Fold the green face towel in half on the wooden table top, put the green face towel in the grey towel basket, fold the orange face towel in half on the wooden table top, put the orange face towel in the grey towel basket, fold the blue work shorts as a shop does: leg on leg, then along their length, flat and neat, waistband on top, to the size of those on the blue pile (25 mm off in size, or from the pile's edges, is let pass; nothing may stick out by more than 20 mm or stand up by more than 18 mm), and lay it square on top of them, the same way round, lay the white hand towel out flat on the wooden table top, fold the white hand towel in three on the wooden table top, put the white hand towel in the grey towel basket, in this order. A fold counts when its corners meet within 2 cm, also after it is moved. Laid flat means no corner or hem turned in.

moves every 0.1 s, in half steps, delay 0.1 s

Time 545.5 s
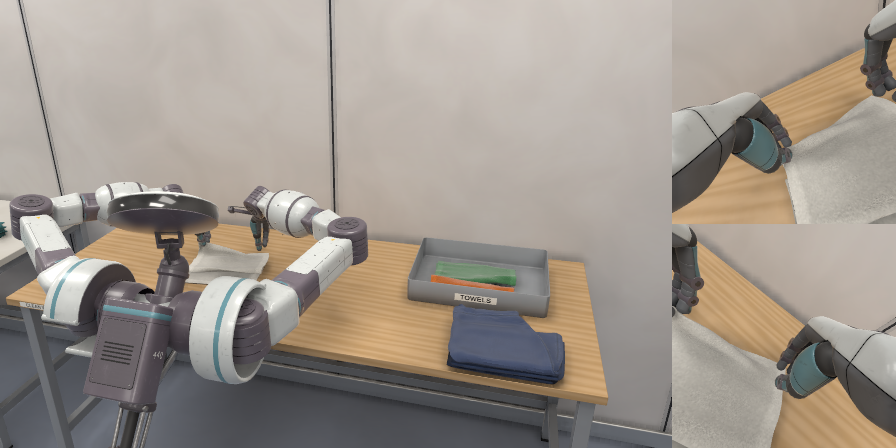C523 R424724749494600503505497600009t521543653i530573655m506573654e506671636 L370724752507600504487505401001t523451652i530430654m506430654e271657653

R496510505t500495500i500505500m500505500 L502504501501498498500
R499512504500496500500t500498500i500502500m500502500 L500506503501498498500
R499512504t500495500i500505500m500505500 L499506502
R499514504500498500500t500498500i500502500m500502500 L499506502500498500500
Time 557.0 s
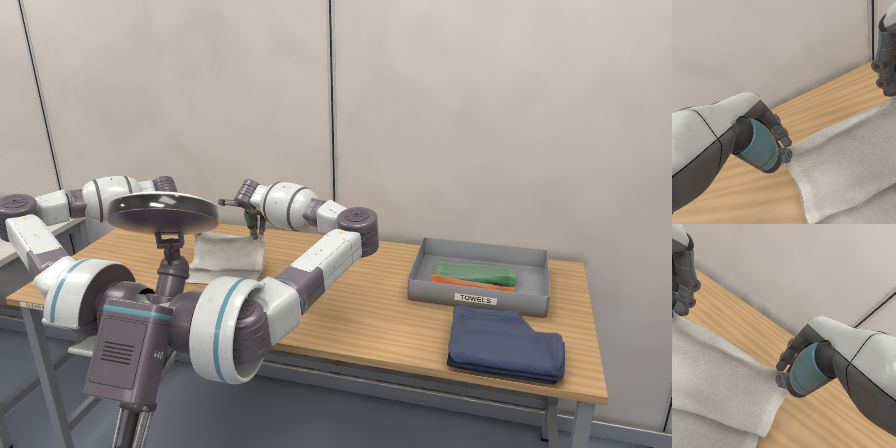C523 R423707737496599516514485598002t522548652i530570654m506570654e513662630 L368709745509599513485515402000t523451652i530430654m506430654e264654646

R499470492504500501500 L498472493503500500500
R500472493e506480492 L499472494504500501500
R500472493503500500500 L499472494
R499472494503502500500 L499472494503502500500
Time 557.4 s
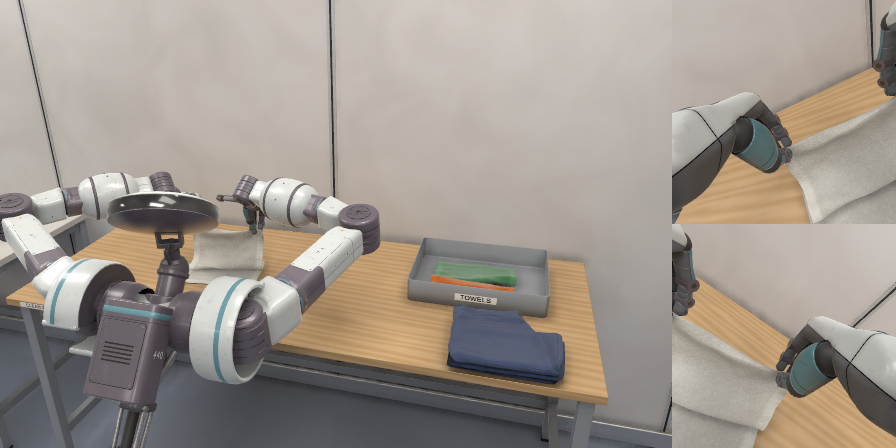C523 R423701735496598518515482597002t522548652i530570654m506570654e514659629 L368703744509598516485518403000t523451652i530430654m506430654e262653645

R500472497504502498500 L498470496504502498500
R501472498504500498500 L498472496506500499500
R500470497503500500500 L498472499e495502496
R500470497504500501500 L498472499503500500500e497502498
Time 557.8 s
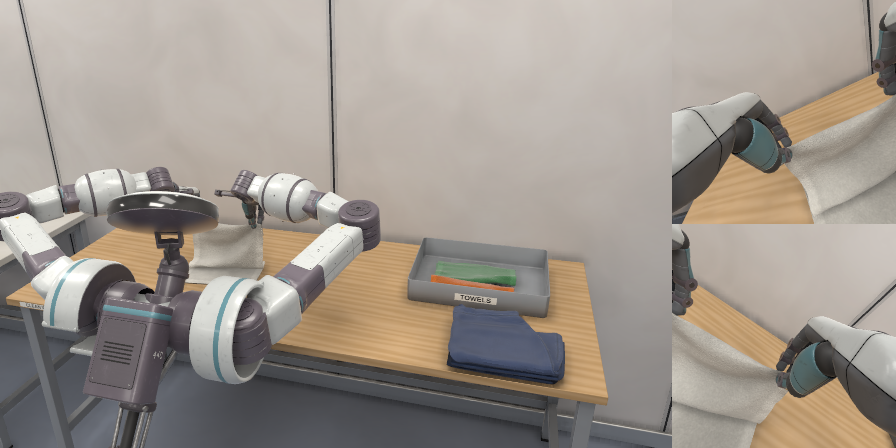C523 R423695735497598521515480597002t522548652i530570654m506570654e514656628 L367697743510598519485521403000t523451651i530430654m506430654e261651643

R500472500 L498470499503500500500
R501472498504500498500 L500470497506500499500
R501470498504500498500 L500470497
R500468497506500499500 L498470499503500500500
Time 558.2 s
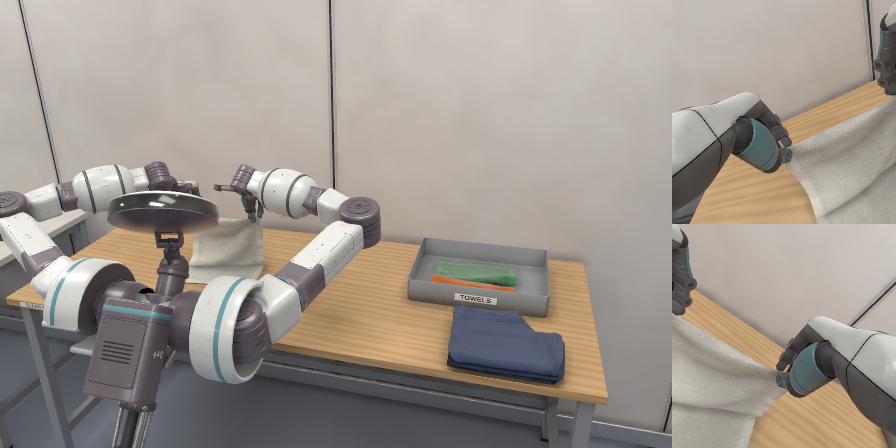C523 R423689734497597524515477596002t522548652i530570654m506570654e515653627 L367691743510597522485523404000t523451651i530430654m506430654e260651642

R500470497e503482492 L500470500503500500500
R501472498503500500500 L501472498506500499500
R501472498503500500500 L500472497
R501470498506500499500 L497470498503500500500
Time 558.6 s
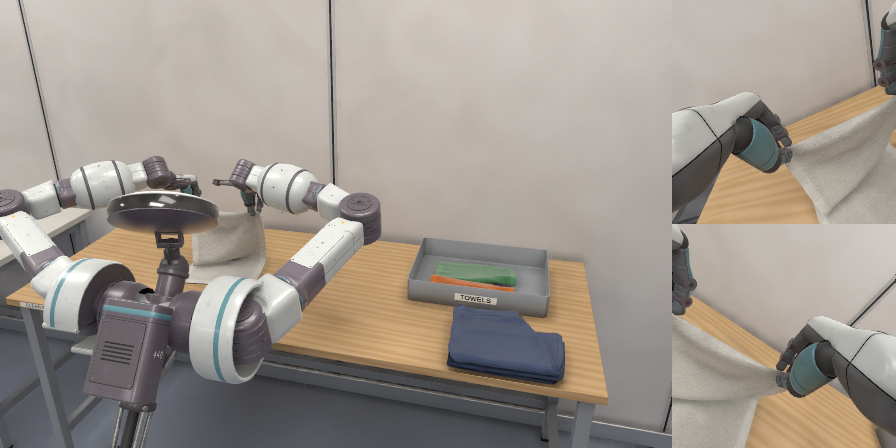C523 R423683734497596526515474595002t522548652i530570654m506570654e515650626 L367684743511596525485526405000t523451651i530430654m506430654e260649641

R500470497 L500470497503500500500
R500472497504500498500 L500470497506500499500
R500472497503500500500 L500472497506500499500
R499472494504500501500e502486494 L498472496
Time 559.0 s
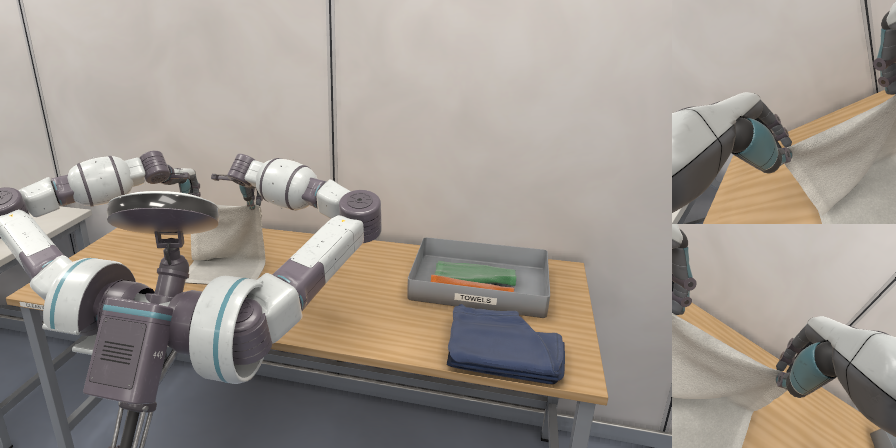C523 R423677734498596529515471595002t522548652i530570654m506570654e515648626 L367678742511596527485529405000t523451651i530430654m506430654e260647640

R499470494504500501500e500480493 L500470493503500500500
R500470493506500499500 L500470493504500501500
R500470493 L499472492506500499500
R500472493504500498500 L499472492
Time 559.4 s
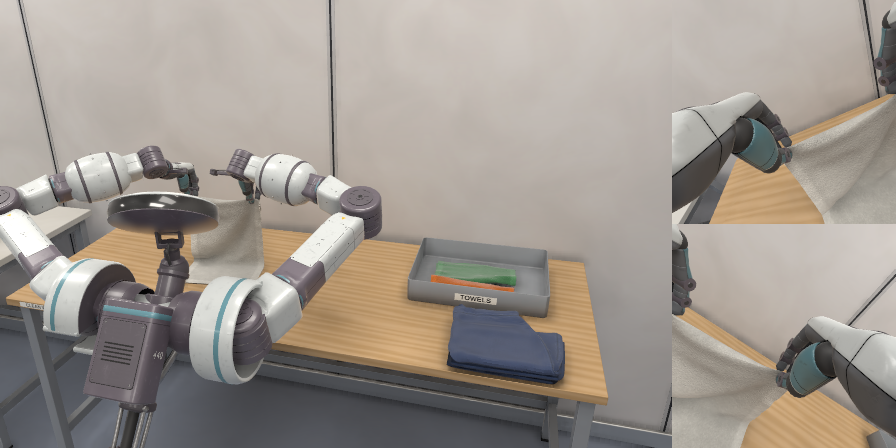C523 R423671732498595532515468594002t522548652i530570654m506570654e515645624 L367672741511595530485531406000t523451651i530430654m506430654e259646639

R498474493 L498474493503500500500
R498478493503500500500 L499478494503500500500
R498484496 L499484494503500500500
R500490497503500500500 L500488497
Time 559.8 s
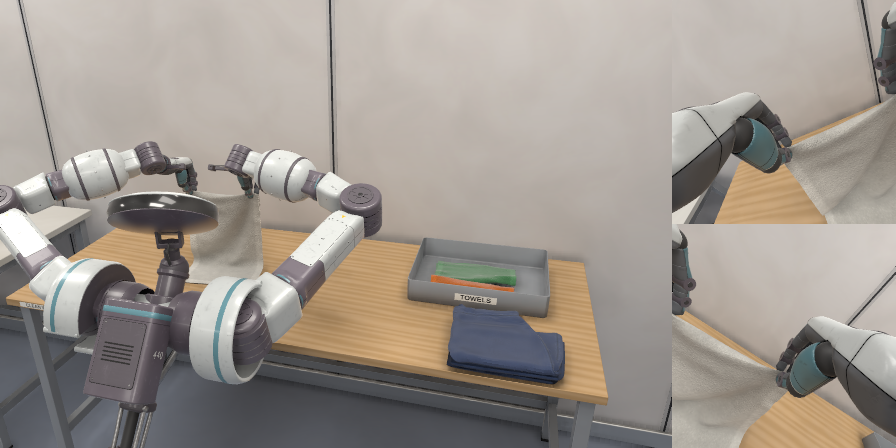C523 R423666731498594534515467593002t522548652i530570654m506570654e515642623 L367668740512594532486533407000t523451651i530430654m506430654e259645638

R500494497
L500498500
hold
hold
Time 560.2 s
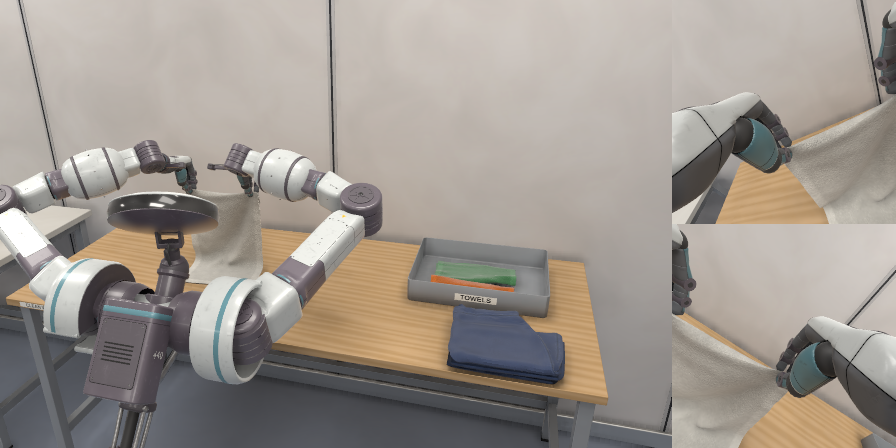C523 R423664731499594535515465593002t522548652i530570654m506570654e515642623 L367666740512594532486534407000t523451651i530430654m506430654e258644638

hold
hold
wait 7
R500504500 L500504500
R498510499 L500508497
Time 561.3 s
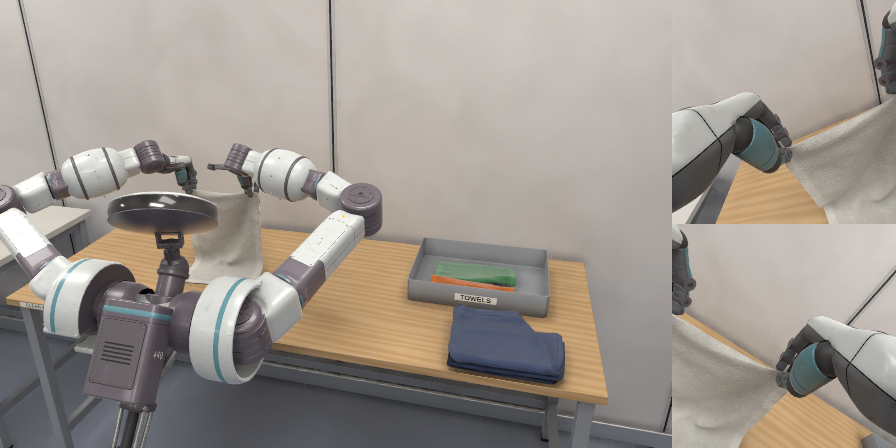C523 R423664731499594535515465593002t522548652i530570654m506570654e515642623 L367666740512594532486534407000t523451651i530430654m506430654e258644638

R498516496 L498512496
R499520494e504502498 L496514495
R499520494 L498516493e493518500
R498520493 L499518492e493518500
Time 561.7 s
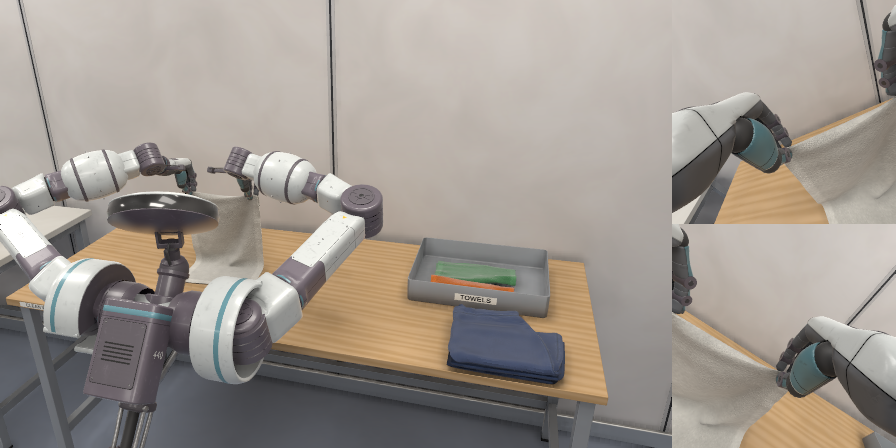C523 R422668730499594535515466593002t522548652i530570654m506570654e516643623 L366668739512594532486534407000t523451651i530430654m506430654e258645637

R497520490 L496520492e492514497
R497518490 L496516492e492508494
R497518488 L498516489e492508494
R497518488 L499516487e492508494
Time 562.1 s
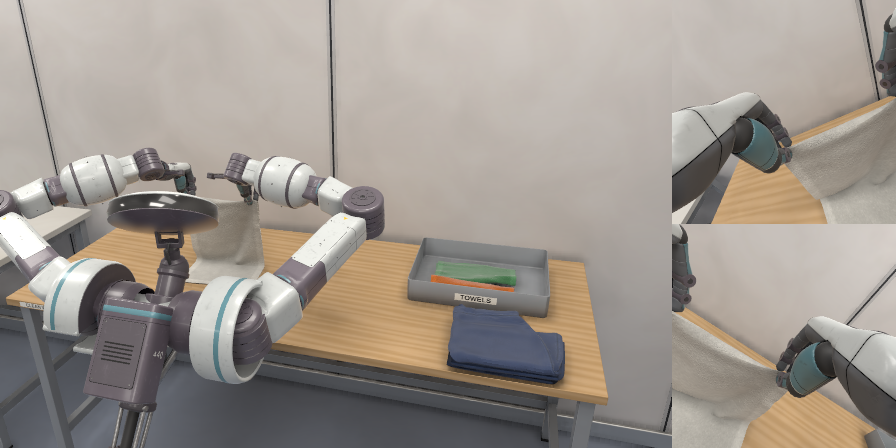C523 R422672728499594535515465593002t522548652i530570654m506570654e517644623 L366672737512594532486534407000t523451651i530430654m506430654e256648637

R498516486 L498516486e490508493
R499516484 L496516485e491504491
R497516483 L497516483e490504490
R497518483 L497516483e490512493
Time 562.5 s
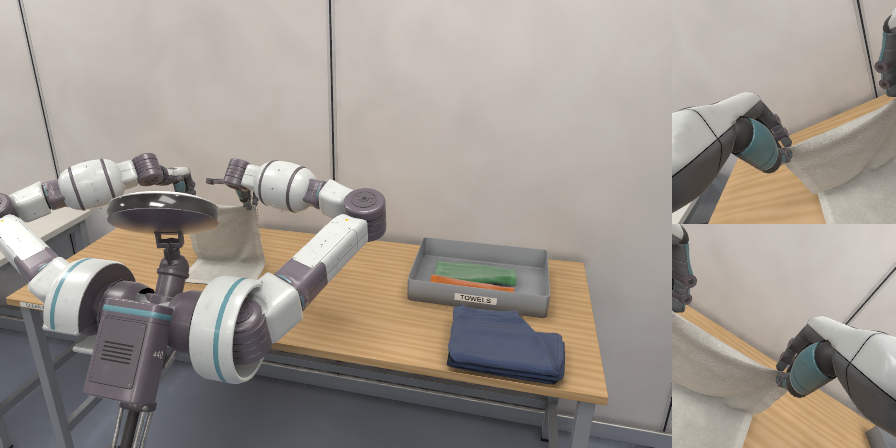C523 R421675726499594535515465593002t522548652i530570654m506570654e518646622 L365675734512594532486534407000t523451651i530430654m506430654e254650635

R497514483 L497514483e490512493
R497516483 L497518483e491506491
R497514483 L497516483e491504491
R497514483 L497516483e490512493
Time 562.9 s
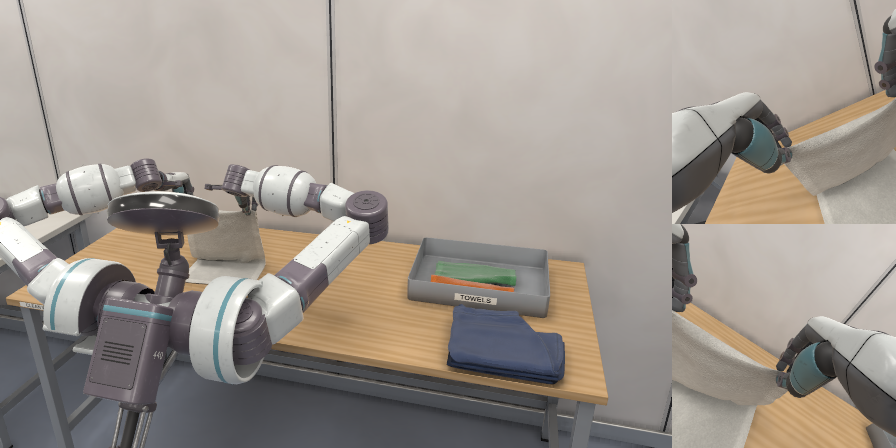C523 R421678722499594535515465593002t522548652i530570654m506570654e520647622 L365678731512594532486534407000t523451651i530430654m506430654e253651634

R497514483 L497516483e489512492
R499518484 L496518485
R499516484 L498514486
R497516483 L499514484
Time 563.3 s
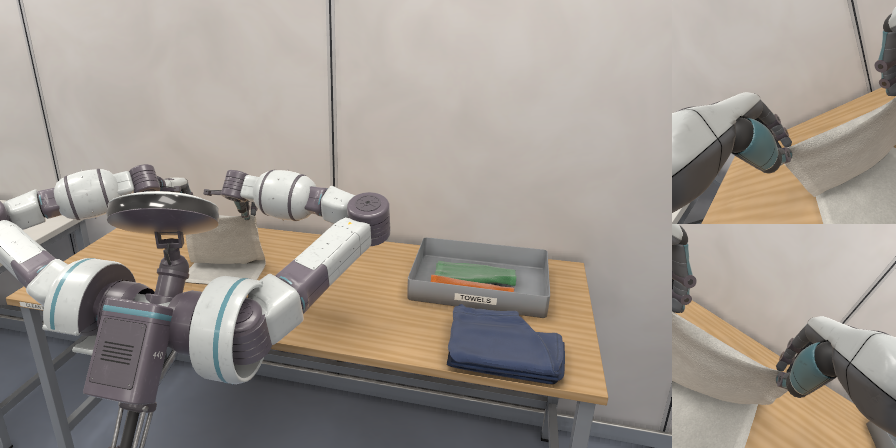C523 R420682719499594535515465593002t522548652i530570654m506570654e521648621 L364682727512594532486534407000t523451651i530430654m506430654e251653632

R497516483 L497516483
R496516485 L496516485
R498516486 L496516485
R498516486 L498516486
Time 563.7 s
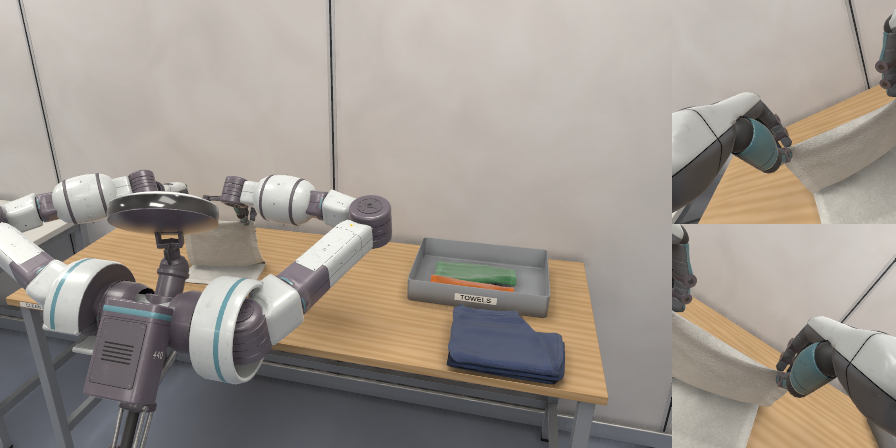C523 R420685715499594535515465593002t522548652i530570654m506570654e522650621 L364685724512594533486534407000t523451651i530430654m506430654e249655630

R497516483 L497516483
R497514483e501500498 L497516483
R498512486e501500498 L498514486
R497512488e500502500 L498512489
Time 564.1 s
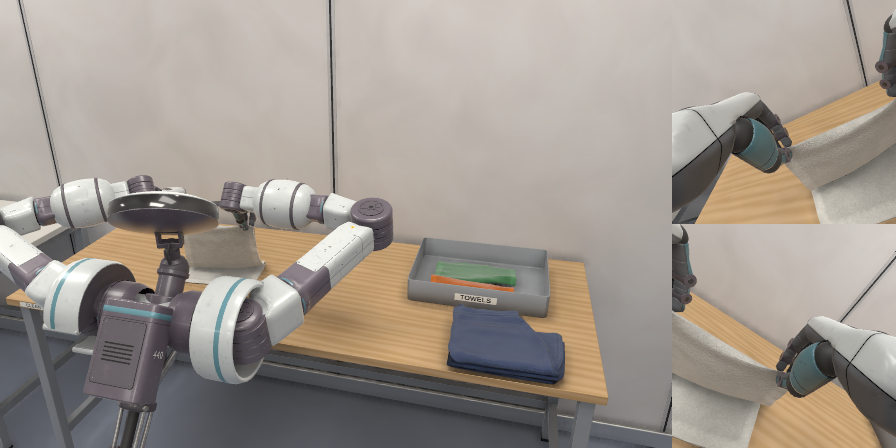C523 R419688712499594535515465593002t522548652i530570654m506570654e523651620 L363689721512594532486534407000t523451651i530430654m506430654e248657629

R499512492e504502498 L499510492
R499506494 L499506494
hold
R500502497
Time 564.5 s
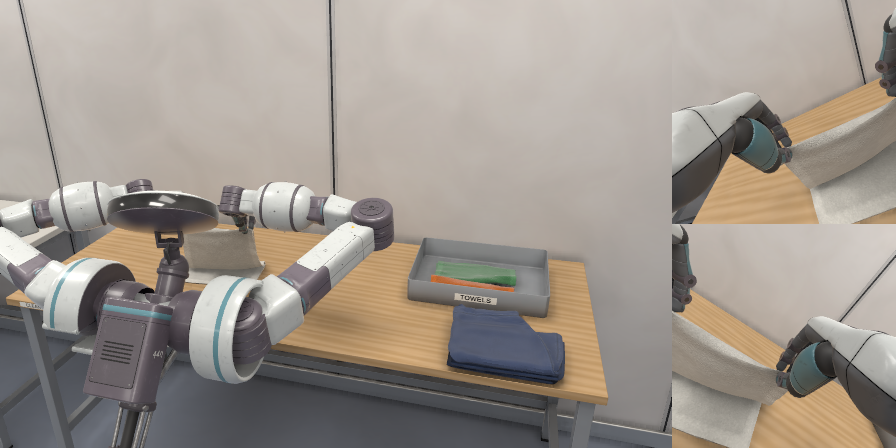C523 R419690710499594535515465593002t522548652i530570654m506570654e523651620 L363691719512594532486534407000t523451651i530430654m506430654e247657628

hold
L500500500
hold
hold
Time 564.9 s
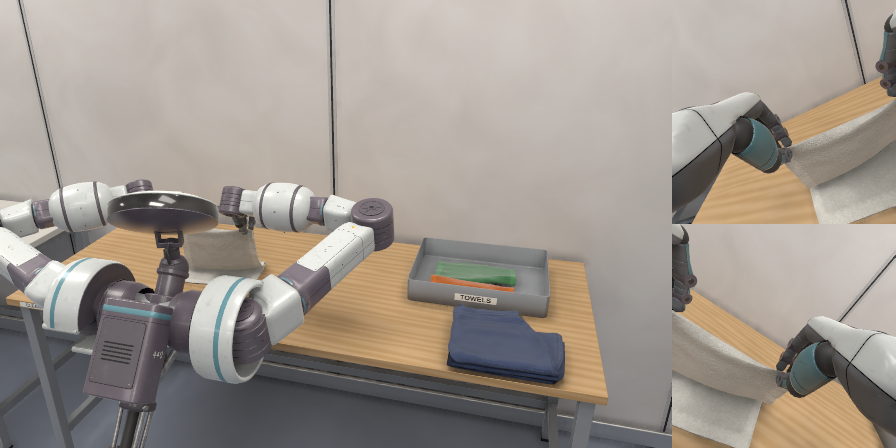C523 R419691710499594535515465593002t522548652i530570654m506570654e523652620 L363691719512594532486534407000t523451651i530430654m506430654e247657628

hold
hold
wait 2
R500500497 L500500497
R499500494
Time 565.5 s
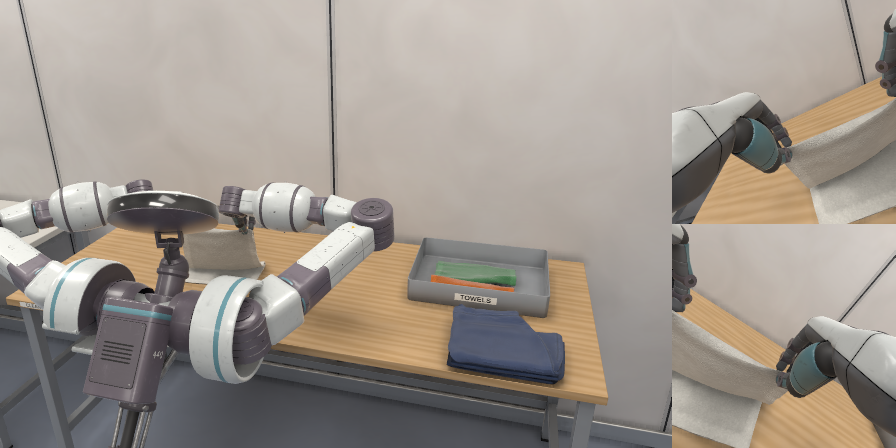C523 R419691710499594535515465593002t522548652i530570654m506570654e523652620 L363691719512594532486534407000t523451651i530430654m506430654e247657628

R499500492 L499500494
R498502489 L498502493
R498502486500502500500 L499502492
R498502486 L499502492500502500500
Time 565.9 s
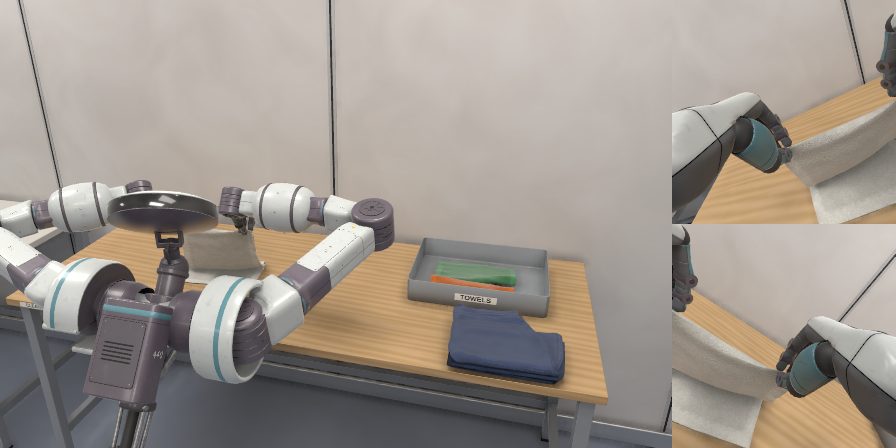C523 R419691708498594535515465593002t522548652i530570654m506570654e523652620 L363691718512594532486534407000t523451651i530430654m506430654e246658627

R498500486 L499500492
R498502486 L498502493
R498502486 L499502494
R498502486 L500502493
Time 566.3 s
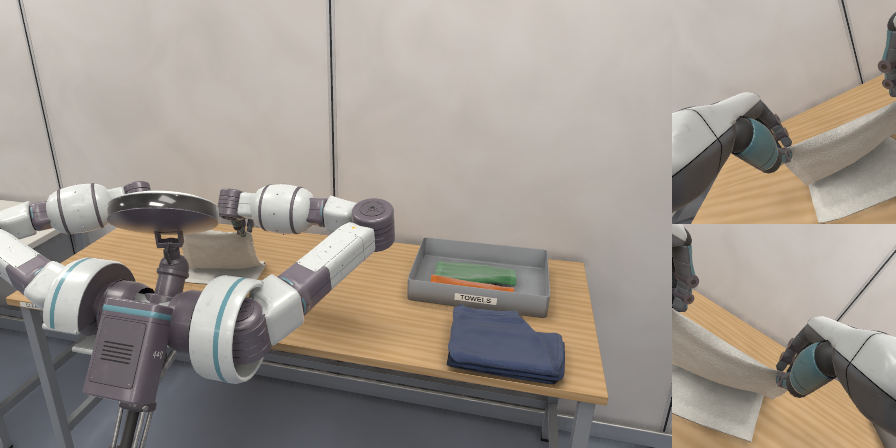C523 R418691706499594535515465593002t522548652i530570654m506570654e524652620 L363691716512594532485534407000t523451651i530430654m506430654e246658626

R498502486 L499500492
R498502486 L499500492
R498502486e500492497 L499502492500502500500
R499502487498502499500 L500502493
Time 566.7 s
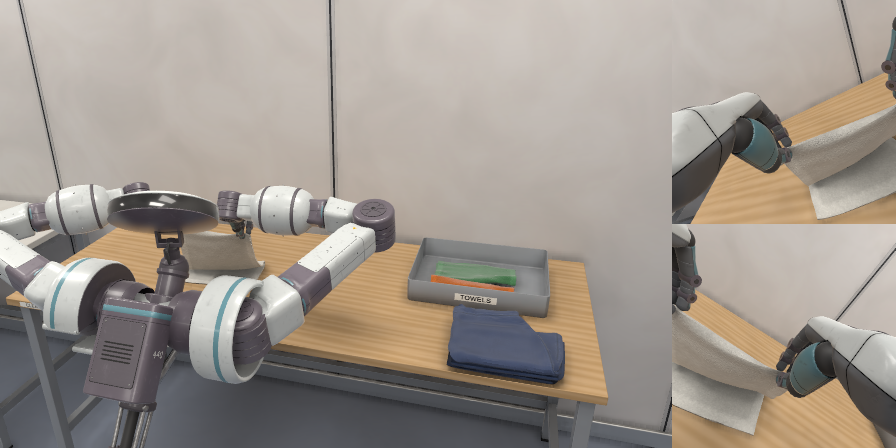C523 R418692702499594535515465593002t522548652i530570654m506570654e524652619 L362692714513594532485534407000t523451651i530430654m506430654e245659625

R498500489 L499500494
R497500490 L498500496
R499500492 L498500496
R499500494
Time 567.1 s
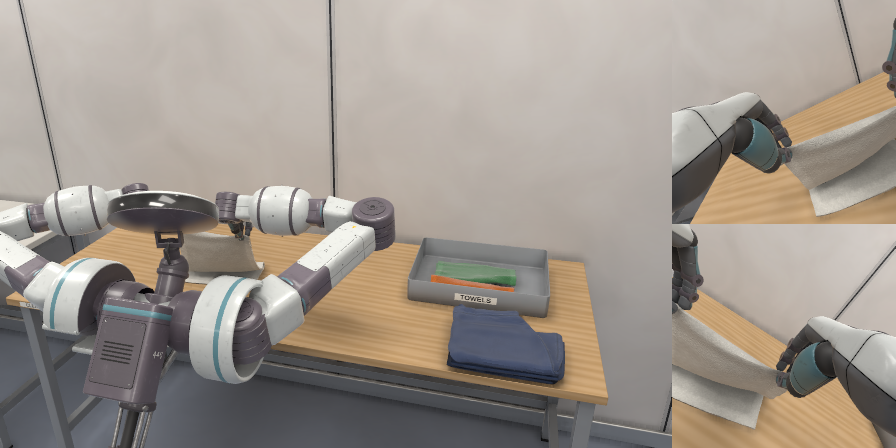C523 R417692700499594535516466593002t522548652i530570654m506570654e524651619 L362692713513594532484534407000t523451651i530430654m506430654e244659625

L500500497
hold
hold
hold
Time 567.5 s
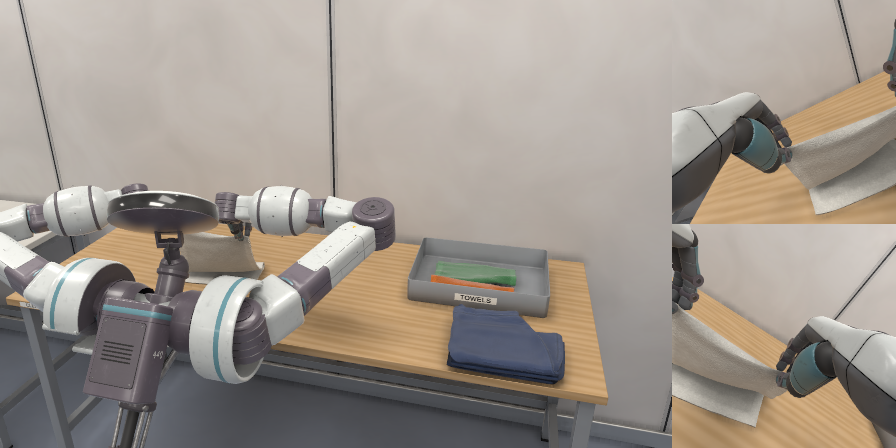C523 R417692699499594535516466593002t522548652i530570654m506570654e524651619 L362692713513594532484534407000t523451651i530430654m506430654e244659624

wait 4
R501504498 L498504499
R500506497 L500506497
R500510497 L499510494
R500512497 L499512492
R500514497502498501500 L498514489
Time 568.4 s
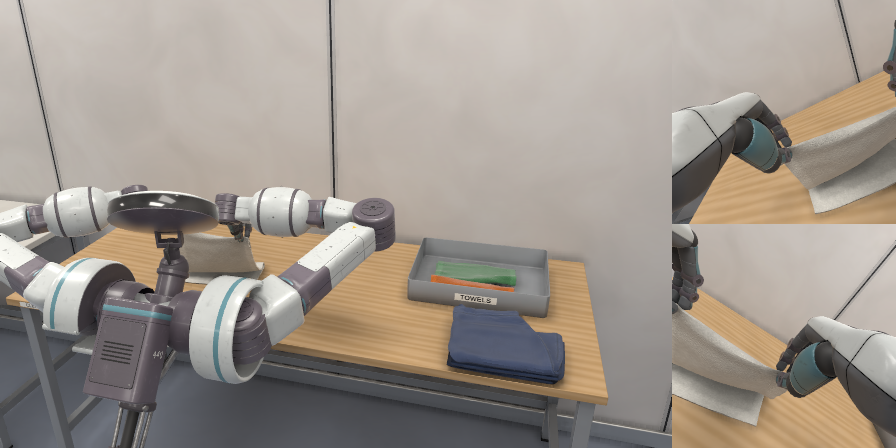C523 R417693699499594535516466593002t522548652i530570654m506570654e524651619 L362693712513594532484534407000t523451651i530430654m506430654e244660624

R500514497 L498514489500498500500
R500514497 L497514490
R500514497 L497514490
R498512496 L497514490
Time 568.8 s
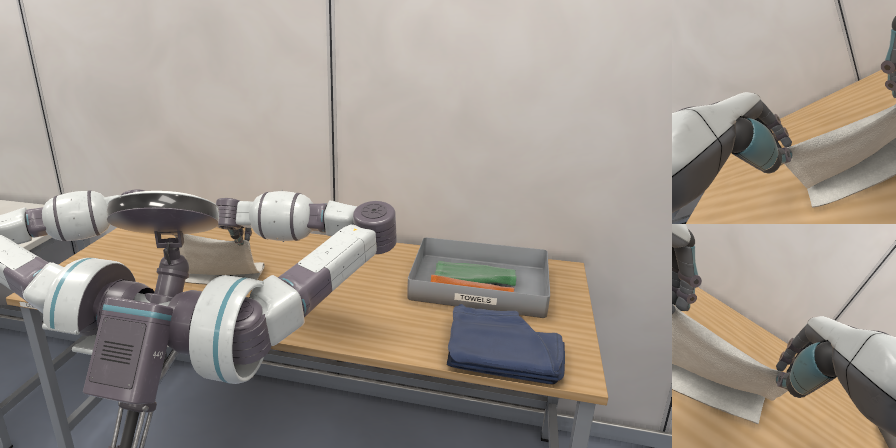C523 R417696698499594535515465592002t522548652i530570654m506570654e525654619 L362696710513594532485534407000t523451651i530430654m506430654e243661623

R499512494 L497512490
R499512494500498500500e501500498 L497512490
R501514496 L498514489500498500500
R498514496 L497514488
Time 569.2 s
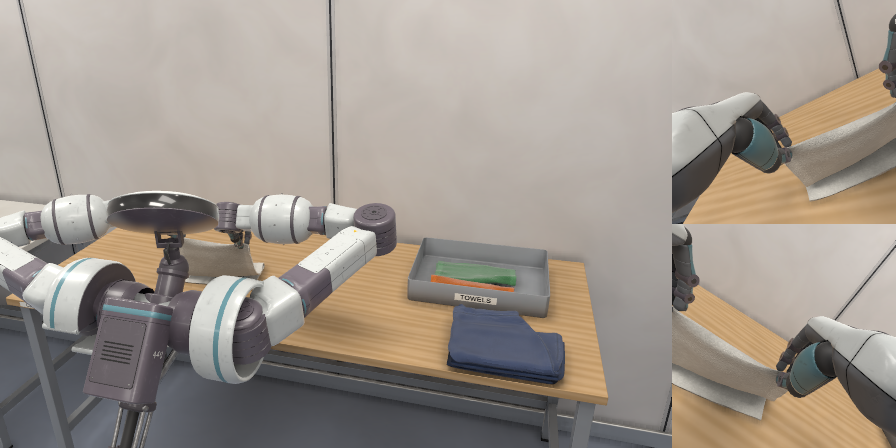C523 R417699697499594535515465593002t522548652i530570654m506570654e525655619 L361699708513594532485534407000t523451651i530430654m506430654e242663622

R498514496 L497512488
R498514493 L497514488
R499512494 L498514489
R499512494 L498514489
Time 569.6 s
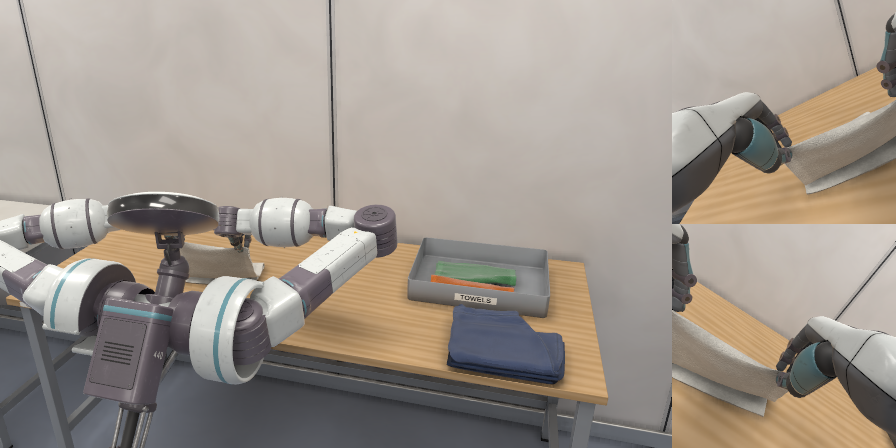C523 R416702696498594535515465593002t522548652i530570654m506570654e525656620 L360702705512594532486534407000t523451651i530430654m506430654e241664621

R498514496 L499514492
R500514497 L499514494
R500514500 L498512499
R502512504 L499512504503500500500
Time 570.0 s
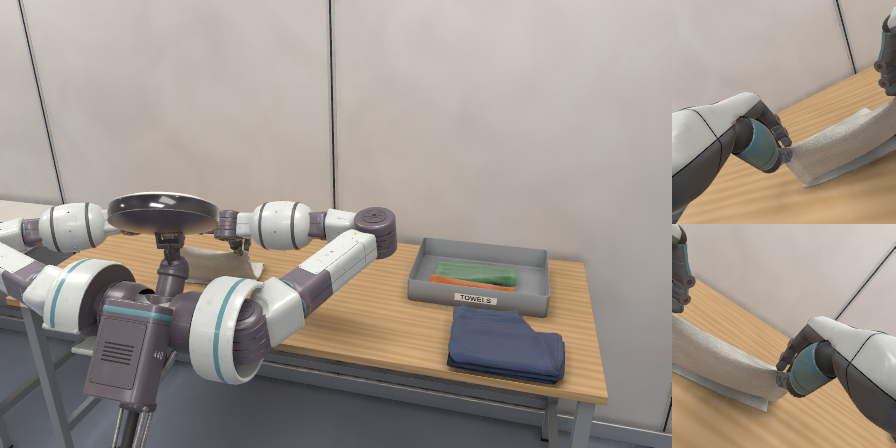C523 R416704696498594535515465593002t522548652i530570654m506570654e525658620 L360704703512594532486534407000t523451651i530430654m506430654e241665620

R501512508501500498500e502502501 L501512508
R502512511503500500500e499504502 L502514511
R502512514e499504502 L502514511502500501500
R502514514 L502514511503500500500
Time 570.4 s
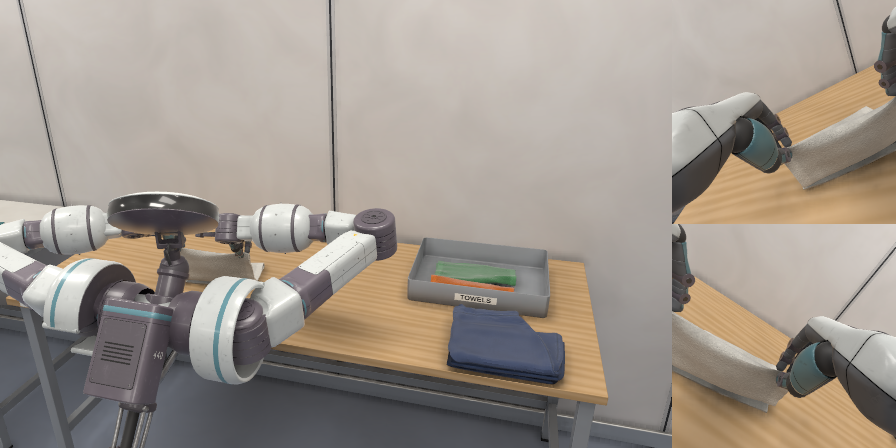C523 R416707697499593536514464592002t522548652i530570654m506570654e525659620 L360707705512593534486535407000t523451651i530430654m506430654e241666620

R503512512503500500500 L503510512
R502512511 L502510511
R502510511 L502510511503500500500
R502512511 L501510513
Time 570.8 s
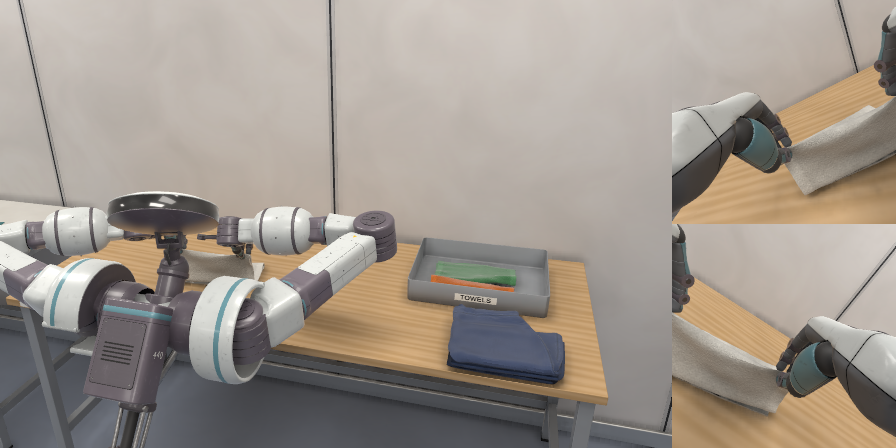C523 R417709699499593537514463592002t522548652i530570654m506570654e525661621 L361709707513593535486536408000t523451651i530430654m506430654e242666621

R502510511503500500500 L502512514
R502510514 L502510514
R502510514 L503510512503500500500
R502510514 L503510512
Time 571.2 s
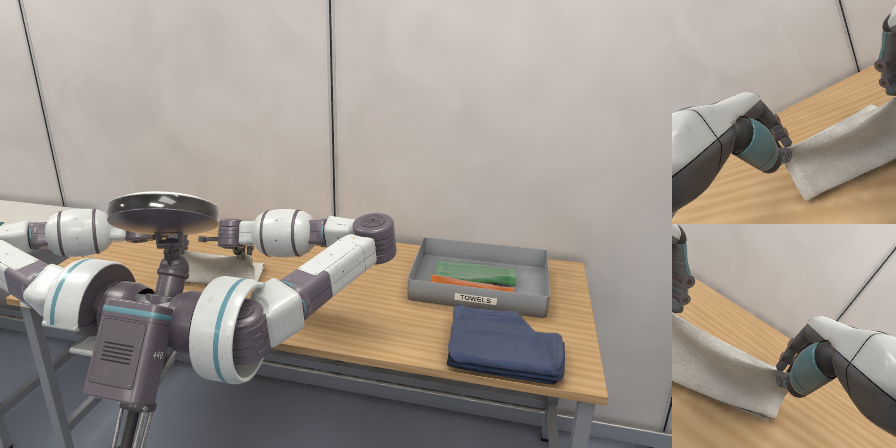C523 R417712702499592538514462591002t522548652i530570654m506570654e525663621 L361712710513593536486537408000t523451651i530430654m506430654e242666623

R502510514503500500500 L501510513
R502510511 L501508513e502508507
R501508508 L502508511
R501504508 L501506508503500500500
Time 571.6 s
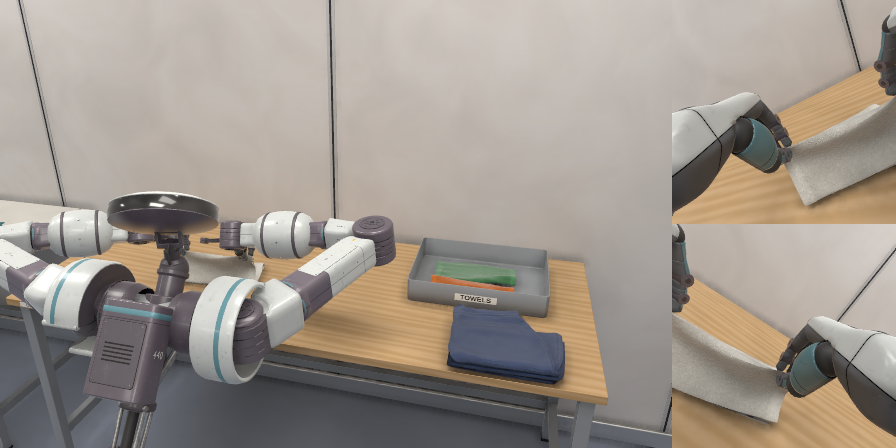C523 R418714705499592539514461591002t522548652i530570654m506570654e524665622 L361714713513592537486538409000t523451651i530430654m506430654e243666624

L501502506
R500500503
hold
hold
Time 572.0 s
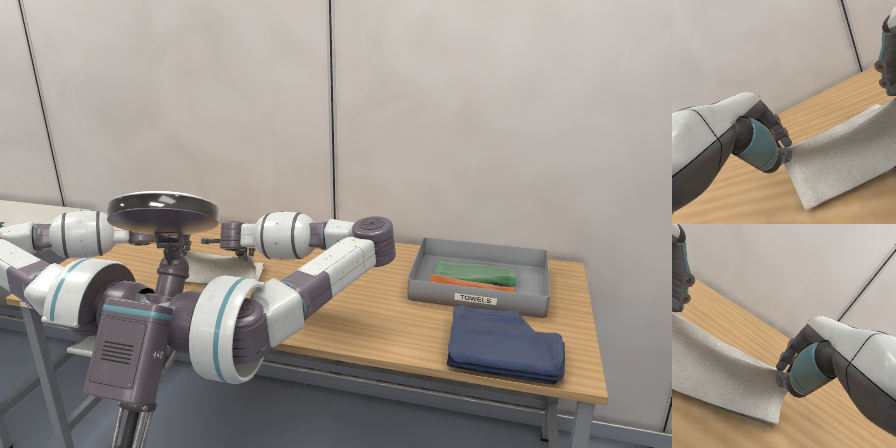C523 R418714706499592539514461591002t522548652i530570654m506570654e524665622 L362714714513592538486539409000t523451651i530430654m506430654e244667625

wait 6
R500502503 L500502503
R501502506503500500500 L501502506
R501504508e499500502 L502504511503500500500
R501506508506500499500e499500502 L502504511
R500506510 L501506513506500499500
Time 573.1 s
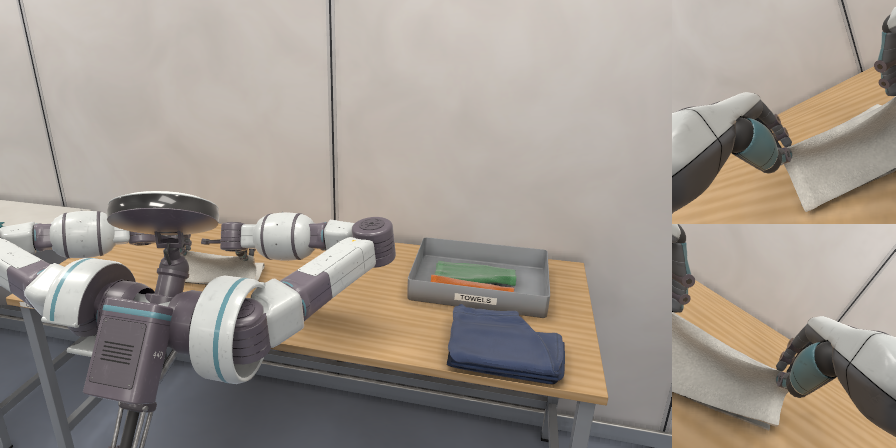C523 R418715707499591541514460590002t522548652i530570654m506570654e524666622 L362715715513591538486540409000t523451651i530430654m506430654e244667625

R500504510506500499500 L501504513506500499500
R500506510 L501506513506500499500
R501508508503500500500 L502506511
R502506511506500499500 L502506511504500498500
